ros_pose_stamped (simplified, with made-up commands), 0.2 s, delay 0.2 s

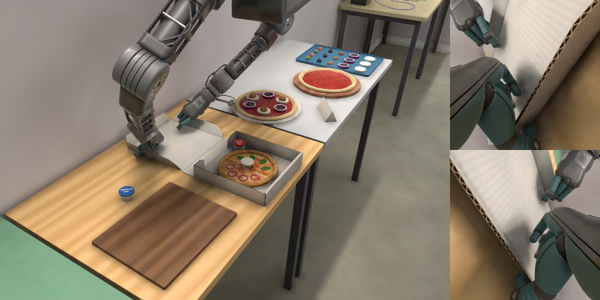R 314 10 6, 56 -5 -82, 13 99 3, 34, tips 16 16 107, 15 88 111, 6 43 74, -10 41 66. L 350 230 3, 57 -3 -82, 14 99 7, 30, tips 17 -16 107, 16 -77 106, 6 -44 74, -10 -41 66. Base. Camera -420 1196 811, 36 -75 -55, -90 -43 0
right_pose: {position: {x: 0.3144, y: 0.0097, z: 0.0055}, orientation: {x: 0.068, y: 0.953, z: -0.006, w: 0.296}}
right_gripper: {position: 0.0344}
right_thumb: {thumb_x: 0.0156, thumb_y: 0.0163, thumb_z: 0.1067}
right_index: {index_x: 0.0149, index_y: 0.0880, index_z: 0.1110}
right_middle: {middle_x: 0.0063, middle_y: 0.0434, middle_z: 0.0744}
right_ring: {ring_x: -0.0100, ring_y: 0.0405, ring_z: 0.0664}
left_pose: {position: {x: 0.3498, y: 0.2302, z: 0.0026}, orientation: {x: 0.076, y: 0.951, z: 0.010, w: 0.300}}
left_gripper: {position: 0.0295}
left_thumb: {thumb_x: 0.0165, thumb_y: -0.0158, thumb_z: 0.1069}
left_index: {index_x: 0.0163, index_y: -0.0767, index_z: 0.1056}
left_middle: {middle_x: 0.0064, middle_y: -0.0439, middle_z: 0.0740}
left_ring: {ring_x: -0.0104, ring_y: -0.0407, ring_z: 0.0657}
base: {forward: 0.0000, left: 0.0000, turn_left: 0.000}

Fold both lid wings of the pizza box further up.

right_pose: {position: {x: 0.3152, y: 0.0142, z: 0.0171}, orientation: {x: 0.031, y: 0.949, z: -0.121, w: 0.288}}
right_gripper: {position: 0.0258}
right_thumb: {thumb_x: 0.0157, thumb_y: 0.0158, thumb_z: 0.1066}
right_index: {index_x: 0.0160, index_y: 0.0779, index_z: 0.1074}
right_middle: {middle_x: 0.0063, middle_y: 0.0434, middle_z: 0.0750}
right_ring: {ring_x: -0.0100, ring_y: 0.0406, ring_z: 0.0665}
left_pose: {position: {x: 0.3481, y: 0.2317, z: -0.0018}, orientation: {x: 0.077, y: 0.951, z: 0.016, w: 0.298}}
left_gripper: {position: 0.0308}
left_thumb: {thumb_x: 0.0162, thumb_y: -0.0158, thumb_z: 0.1062}
left_index: {index_x: 0.0153, index_y: -0.0796, index_z: 0.1087}
left_middle: {middle_x: 0.0064, middle_y: -0.0439, middle_z: 0.0741}
left_ring: {ring_x: -0.0104, ring_y: -0.0407, ring_z: 0.0658}
base: {forward: 0.0000, left: -0.0002, turn_left: 0.000}
